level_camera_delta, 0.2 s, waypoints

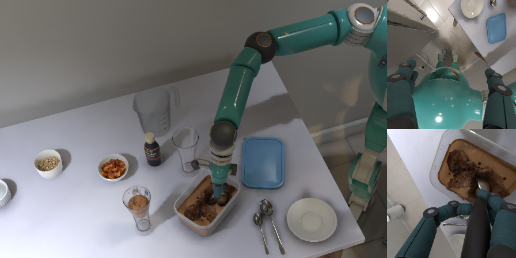R -24 1557 935, -10 95 -30, 10 31 95, 15, tips 0 24 116, 12 56 146, -12 56 146. L 487 1213 1090, 1 100 1, -88 0 47, 126, tips 0 75 145, 12 -74 147, -12 -74 147. Camera 2443, -5 79 61, 100 6 0

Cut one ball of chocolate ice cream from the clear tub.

R504507498500487501485t500509485i500492501m500490501 L499500499500500500500
